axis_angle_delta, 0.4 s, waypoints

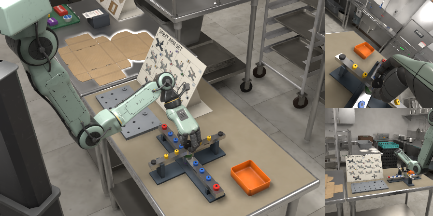R 446 -297 118, 0 -1 -100, -44 -90 1, 32, tips 18 28 149, 31 80 150, 8 80 149, -13 52 68. Base. Camera -636 -864 1265, 66 42 -62, 50 -86 -4

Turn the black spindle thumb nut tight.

position: -0.1 0.0 0.1; rotation: 0.00 -0.01 1.00 35.7; gripper: 4.1; thumb: 0.0 -0.4 0.0; index: 0.0 0.6 0.0; middle: 0.0 0.5 0.0; ring: 0.0 -0.1 0.3
base: 0.0 0.0 0.0
